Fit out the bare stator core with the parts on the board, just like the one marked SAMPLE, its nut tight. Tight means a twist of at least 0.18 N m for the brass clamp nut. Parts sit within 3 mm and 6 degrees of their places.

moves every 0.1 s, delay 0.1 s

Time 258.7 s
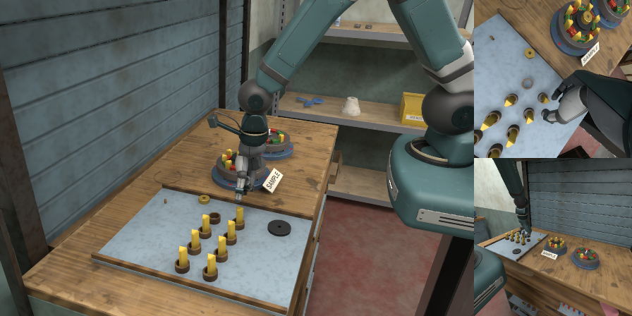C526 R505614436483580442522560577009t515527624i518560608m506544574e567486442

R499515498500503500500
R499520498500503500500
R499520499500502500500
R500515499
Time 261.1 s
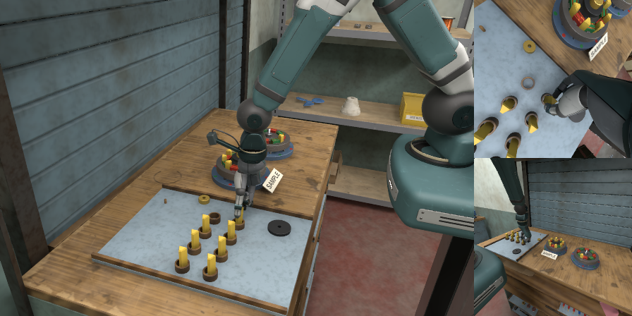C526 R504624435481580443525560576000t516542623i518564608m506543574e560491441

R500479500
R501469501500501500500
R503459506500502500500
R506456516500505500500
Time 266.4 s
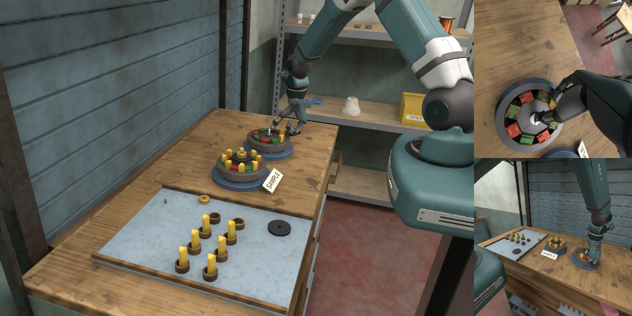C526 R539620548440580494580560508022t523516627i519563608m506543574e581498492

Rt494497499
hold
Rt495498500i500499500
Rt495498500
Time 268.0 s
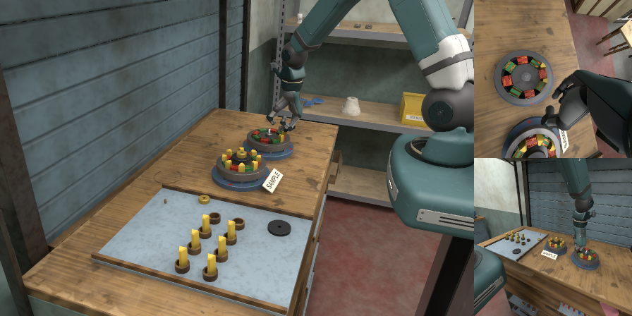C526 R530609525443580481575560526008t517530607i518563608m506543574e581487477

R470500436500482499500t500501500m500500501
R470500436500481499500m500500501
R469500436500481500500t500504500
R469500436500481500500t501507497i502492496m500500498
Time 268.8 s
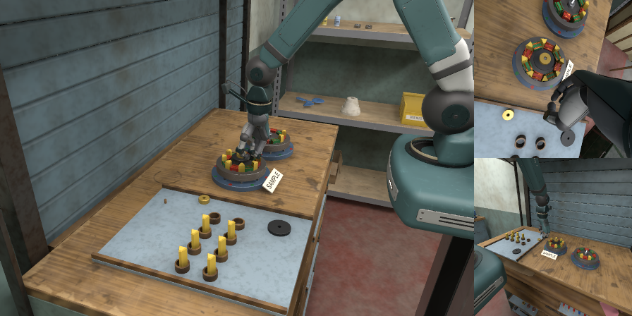C526 R505609469461580454551560561000t518536605i519557607m506544574e571485454

R469501436500482500500
R469501437500482500500
R471502443500483500500
R475505451500486500500
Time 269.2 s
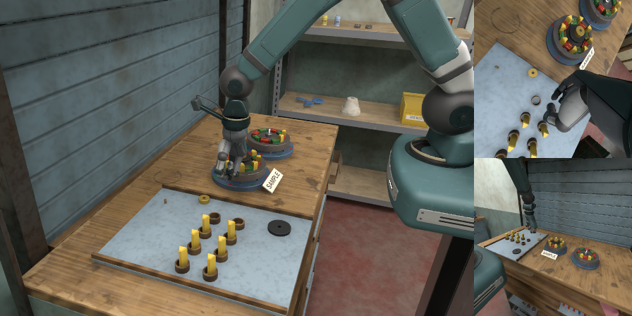C526 R492609441475580445533560573002t518534606i518560608m506543574e563489444

R485511470500491501500
R493515487500496501500
R498511497
R499505500
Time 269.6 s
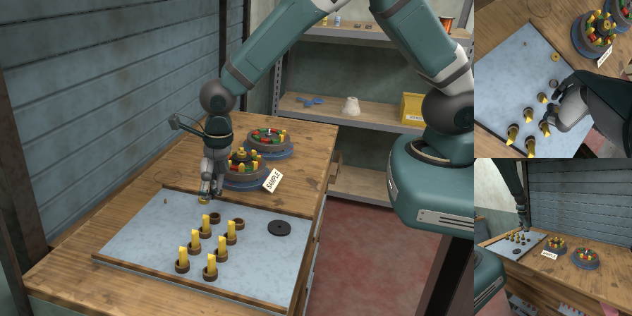C526 R486613427483580442523560577003t518534606i518560608m506543574e557494438

hold
hold
Rt500498508
Rt500503509
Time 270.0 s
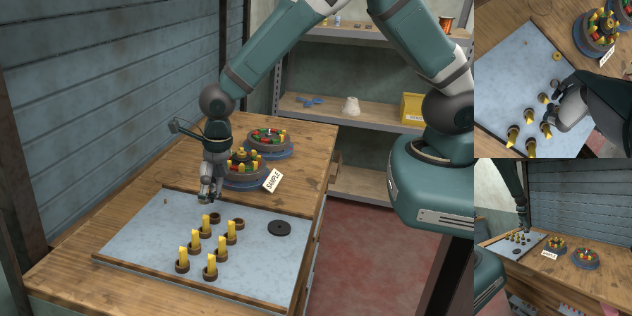C526 R486614427483580442522560577003t518534606i518560608m506543574e556494437

Rt500502509
Rt499501507
Rt499498506
Rt499496505
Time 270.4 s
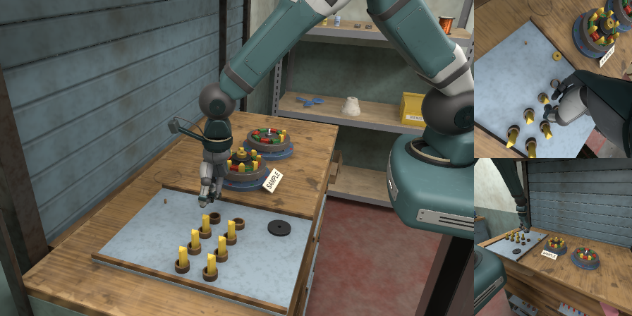C526 R486614427483580442522560577002t517534618i518560608m506543574e556494437

Rt499496504
Rt499496503
Rt499497502
Rt499497502
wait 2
R500507499500502500500t500499500
R500515498500503500500
R500520498500503500500
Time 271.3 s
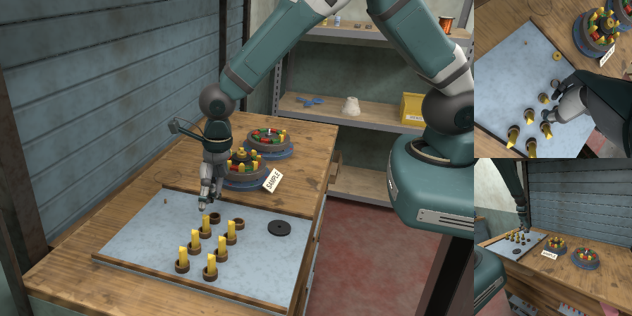C526 R486615427482580442523560576010t515527624i518560608m506543574e556495437

R500520498500503500500
R499515498
R499509498
R499504499
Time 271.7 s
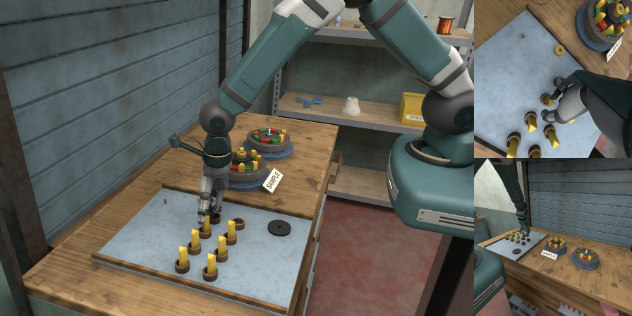C526 R485623426480580443526560575010t515526624i518560608m506543574e551499437

hold
hold
R501500500
Rt500488500
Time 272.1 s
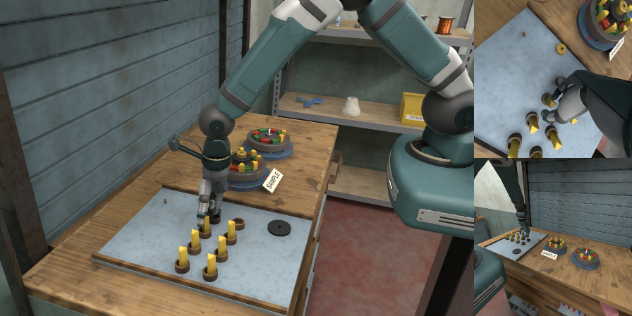C526 R485624426480580443526560575010t515526624i518560608m506543574e551500436

Rt500504500
Rt501519498
hold
hold
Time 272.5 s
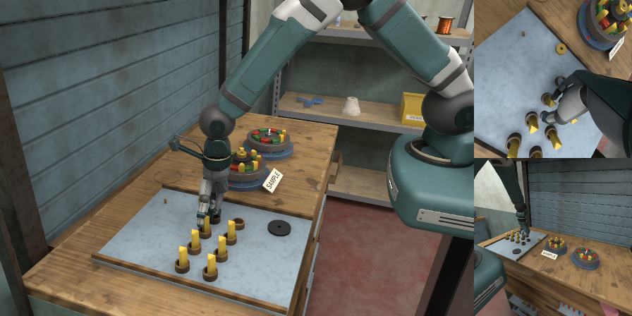C526 R485624426480580443526560575009t515528624i518560608m506543574e551499436

Rt501512497
Rt501516494
Rt500518494
Rt502517494
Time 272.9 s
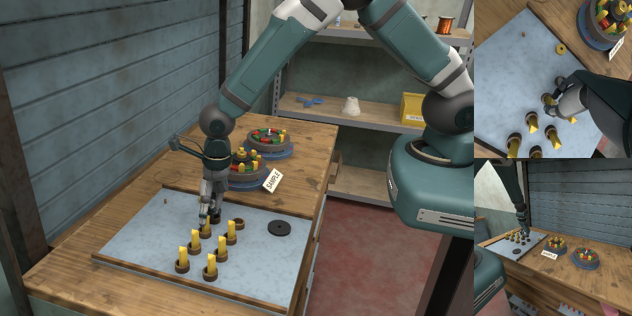C526 R485624426480580443526560575000t516540623i518562608m506543574e551499436

Rt503515494
Ri500496499
hold
hold
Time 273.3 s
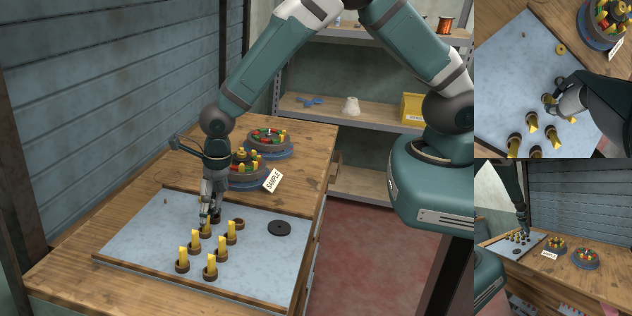C526 R485624426480580443526560575000t516542623i518564608m506543574e551499436

R500498499
R500492499
R500481500
R500470501
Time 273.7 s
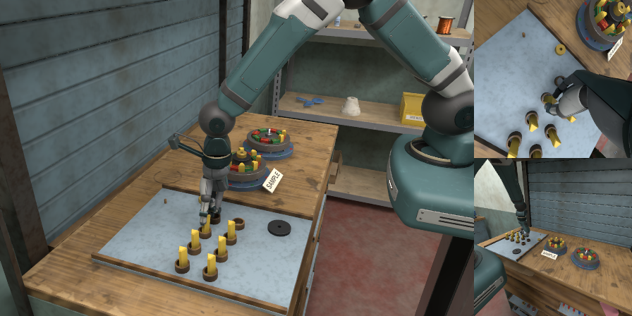C526 R485622425480580443526560575000t516542623i517565609m506543574e552498436

R502460505500501500500
R505456512
R513468531500502500500
R521484550500504500500
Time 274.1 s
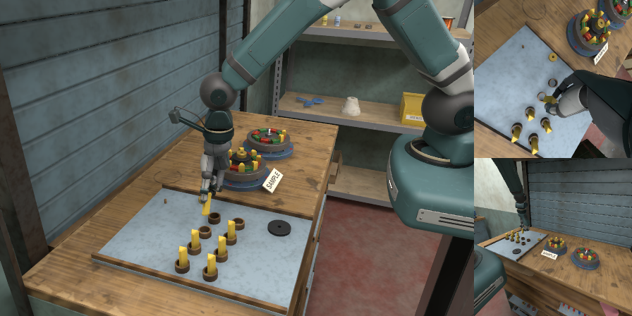C526 R486607428479580443527560575000t516543623i517565609m506543574e561491438

R524495560500505500500
R525499562500505499500
R526501563500505499500
R527501563500505500500
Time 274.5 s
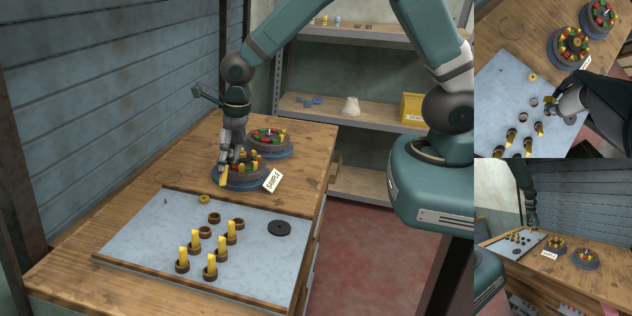C526 R495602451476580445532560573000t516543623i517565609m506543574e569485447

R526501563500505500500
R526501562500505500500
R526501562500505500500
R526500563500505500500
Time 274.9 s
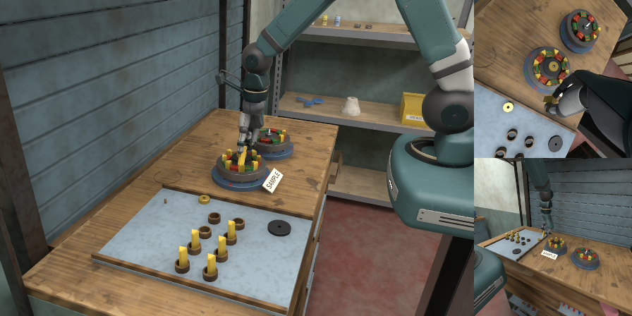C526 R506603478472580447537560571000t516543623i517565609m506543574e574484458

R526501563500505500500
R526501563500505500500
R525501563500505500500
R526501563500505500500
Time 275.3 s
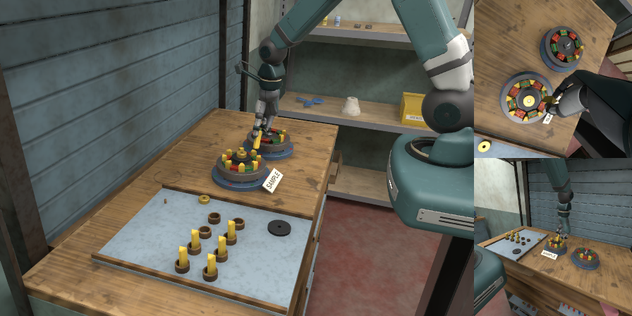C526 R517603505468580449542560568000t516543623i517565609m506543574e578485469

R526501563500505500500
R526501564500505500500
R525501563500505500500
R525501562501505500500
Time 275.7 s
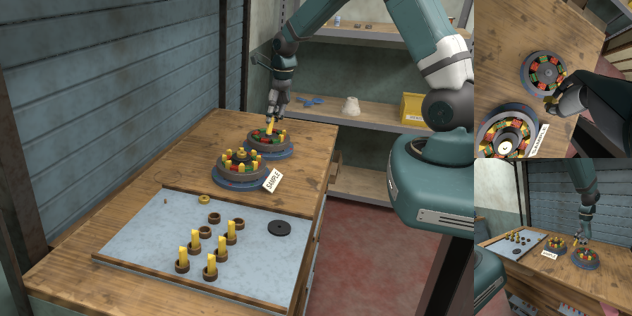C526 R528603532465580451547560564000t516543623i517565609m506543574e580490481

R522504555501504501500
R518509546501503500500
R511514528500502500500
R504517511
